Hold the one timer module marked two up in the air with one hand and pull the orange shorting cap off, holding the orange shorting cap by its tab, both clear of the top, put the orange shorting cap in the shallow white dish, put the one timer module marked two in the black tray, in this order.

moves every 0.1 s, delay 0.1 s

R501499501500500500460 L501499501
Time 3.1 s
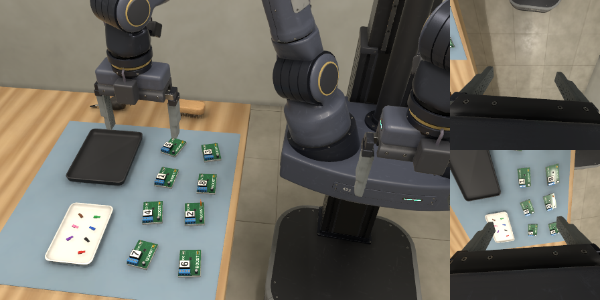C541 R464622405500600500598500479110e517544461 L561608352500600500598500478110e625549398

R507507499500498500460
R517518497500496500460
R526530495500493500465
R532537494500490501500
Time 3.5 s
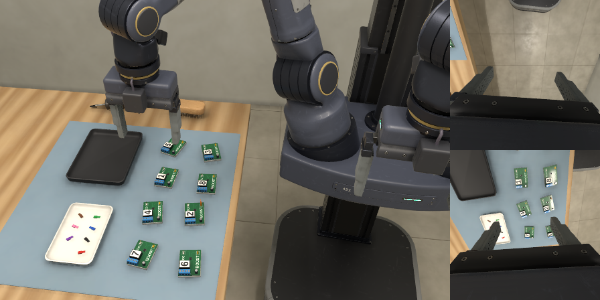C541 R470629404500600500599500484074e517544461 L561608352501600500598500478110e624549398

R533541494500488500500
R532542494499488500500
R526541495499489500500
R519537497500492500500
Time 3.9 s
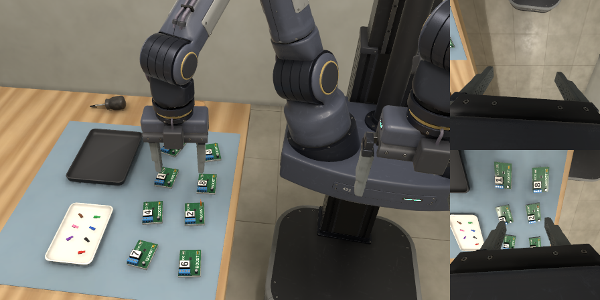C541 R483648401500600500600500502068e515545458 L561608352501600500598500478110e624549398

R513533498500495500500
R506527500
R502517501
R501507501
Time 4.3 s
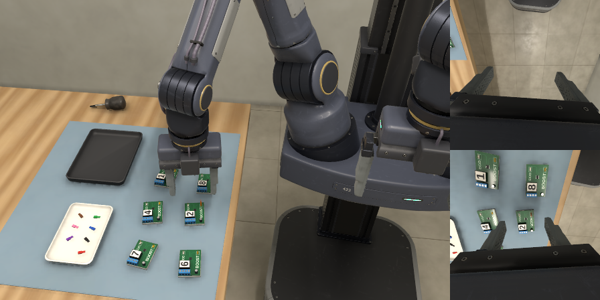C541 R485658400500600500600500505068e511546453 L561608352501600500598500478110e624549398

hold
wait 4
R501498501
hold
hold
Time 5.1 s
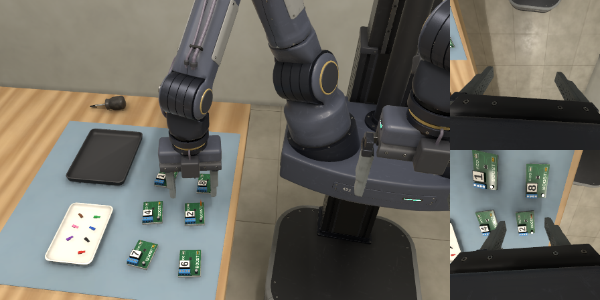C541 R485658401500600500600500505068e511546453 L561608352500600500598500478110e624549398

hold
R502508500500499500500
R502517500500499500488
R501520500
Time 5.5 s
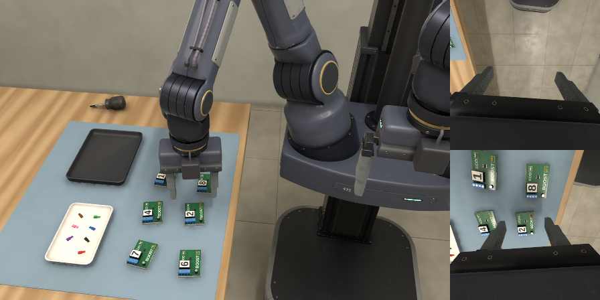C541 R485662400500600500600500506068e509547451 L561608352500600500598500478110e624549398

R501517500
R501513500
R501510500
hold
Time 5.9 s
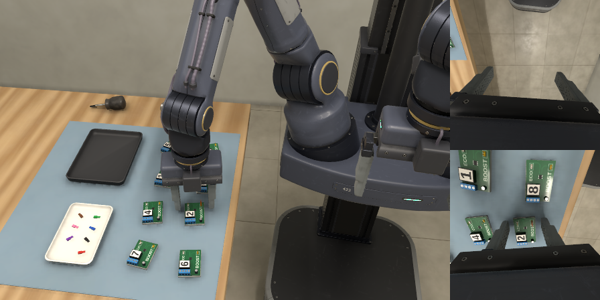C541 R485668400500600500600500506056e506549446 L561608352500600500598500478110e624549398

R501501501
hold
R501499501500500500468
hold
hold
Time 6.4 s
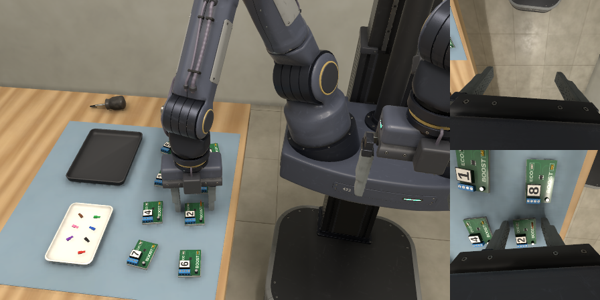C541 R485668400500600500600500506056e505549446 L561608352500600500598500478110e624549398

hold
hold
hold
hold
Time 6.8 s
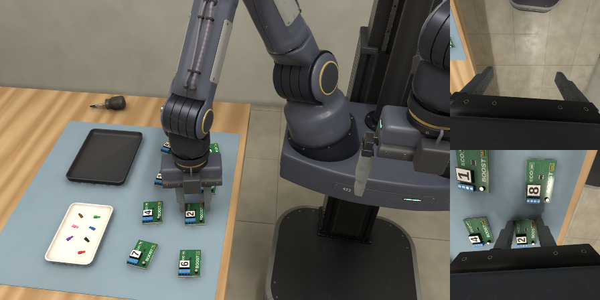C541 R485668400500600500600500506039e505549446 L561608352501600500598500478110e624549398

hold
R501494500 L491507507503498502500
R501488500 L481514513507495503500
R500482500500499501500 L477516516512493505500
R501481501500497500500 L479513515515491506460
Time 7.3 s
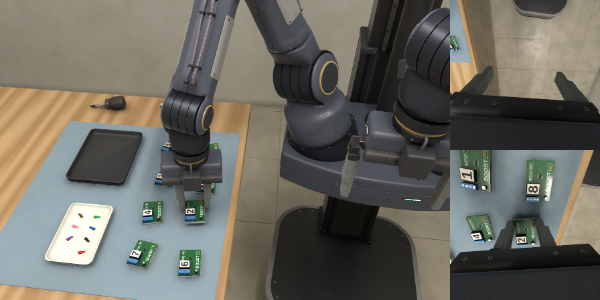C541 R485665400500600500600500506039e507548449 L555612356497599509599505484110e621551396

R501483500500494500500 L482512514516490507460
R501487500500491500500 L482511514515490507460
R501490501500490500500 L482511514515490507500
R501490501500489500500 L481510514516490507500
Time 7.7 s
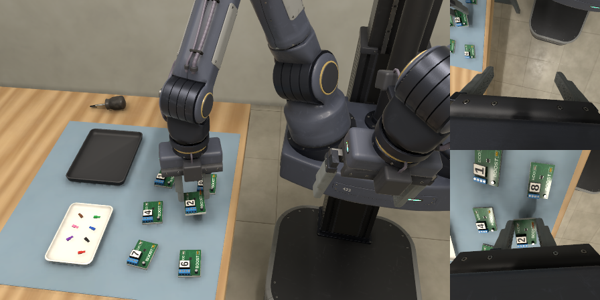C541 R485659400500600500598500518039e510547452 L546618362485594530599516501095e619554390

R500490500500490500500 L481510513516490508465
R500490500500490500500 L481510513516490508500
R500490501500489500500 L482510513516490507500
R500490501500489500500 L481509514516490507500
